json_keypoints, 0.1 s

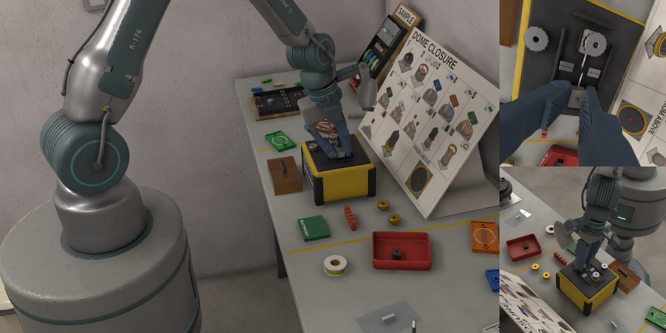R 567 78 112, 24 -6 -97, 94 -21 25, 14. Camera 41 -938 806, 24 81 -53, 93 -35 -10
{"arm": {"points": [538.2, 85.3, 228.3, 551.0, 81.5, 107.8, 583.6, 74.2, 116.5]}}

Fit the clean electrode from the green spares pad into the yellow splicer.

{"arm": {"points": [538.1, 85.1, 224.0, 555.5, 80.2, 104.7, 579.0, 75.0, 110.9]}}
